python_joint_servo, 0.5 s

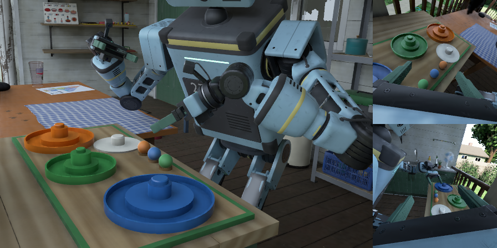R joints 14 43 53 143 -46 71 -54, 293 -265 263, 33 94 -7, 89 -28 37, 110. L joints 76 51 -41 129 -95 60 -8, 448 92 133, 22 -79 -57, -95 -30 4, 110. Torso joints 358. Camera 1124 703 381, -75 -61 -27, -64 77 4
right.servo_j([0.243, 0.746, 0.924, 2.504, -0.794, 1.235, -0.944])
right.gripper.move(0.110)
left.servo_j([1.332, 0.883, -0.717, 2.258, -1.650, 1.055, -0.141])
left.gripper.move(0.110)
torso.move(0.358)

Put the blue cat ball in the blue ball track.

right.servo_j([0.242, 0.745, 0.924, 2.504, -0.795, 1.235, -0.945])
left.servo_j([1.376, 0.900, -0.879, 2.286, -1.757, 0.988, -0.118])
